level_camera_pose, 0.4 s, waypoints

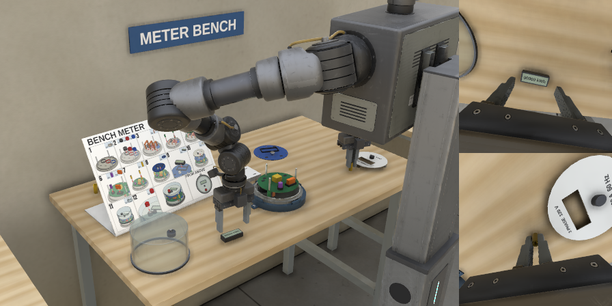R 456 862 1710, 0 100 0, 95 0 30, 11. L 20 841 1277, 0 100 -1, 84 1 54, 80. Base. Camera 893, 0 43 90, 100 -1 0
R614716677500600500595500530011 L505710569500600499584501554080 B500500500

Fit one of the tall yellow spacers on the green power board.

R608707673500600500595500530000
